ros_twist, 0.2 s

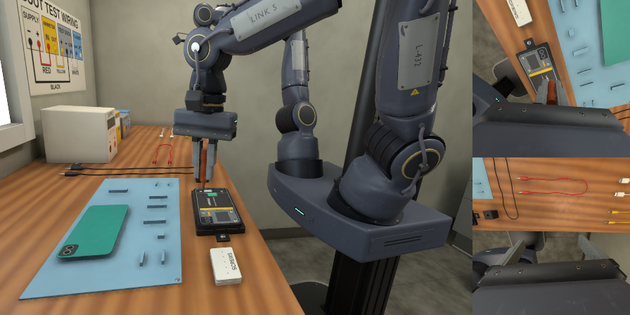R 362 -361 1070, 0 0 -100, 0 -100 0, 110. L 443 97 914, 0 0 -100, 86 -51 0, 14. Camera 550 571 1085, -33 -90 -27, -94 32 7

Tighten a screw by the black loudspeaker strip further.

right_twist: {linear: {x: 0.000, y: 0.000, z: 0.000}, angular: {x: 0.00, y: 0.00, z: 0.00}}
right_gripper: {position: 0.110}
left_twist: {linear: {x: -0.003, y: -0.032, z: 0.004}, angular: {x: 0.00, y: 0.00, z: 1.83}}
left_gripper: {position: 0.000}
